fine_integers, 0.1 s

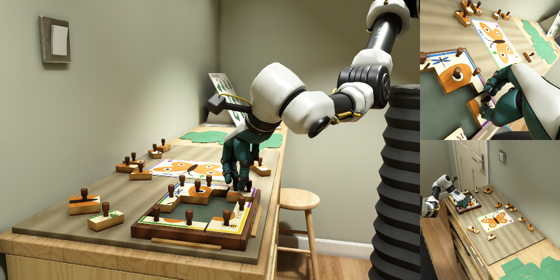R 529 -292 58, 0 -4 -100, -45 -89 4, 26, tips 15 26 124, 24 67 125, 6 67 126, -10 40 63, -22 40 56. Base. Camera 1085 153 277, -72 -67 -19, -68 73 1
52878,-29170,5777,30127,-7185,115,2614,1477,2595,12414,2376,6712,12533,606,6705,12554,-996,4038,6325,-2199,4013,5600,0,0,0

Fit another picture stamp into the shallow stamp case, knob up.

52877,-29097,6189,30129,-7184,122,2622,1477,2603,12416,2377,6693,12535,602,6730,12567,-995,4036,6441,-2190,3986,5721,8,9,1
